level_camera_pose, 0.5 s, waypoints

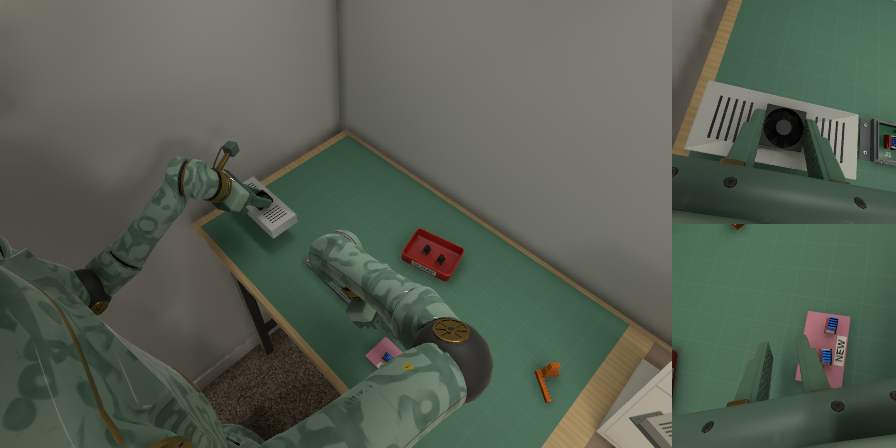R 102 753 353, 57 77 -27, -43 0 -90, 26. L -200 727 669, 49 75 44, 68 -1 -74, 39. Base. Camera 832, -2 78 63, 100 3 0
R525688338557577473457500410026 L450682417549575544568499426039 B500500500

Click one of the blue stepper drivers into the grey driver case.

R519692329547578459435499424026 L450682417549575544568499426029
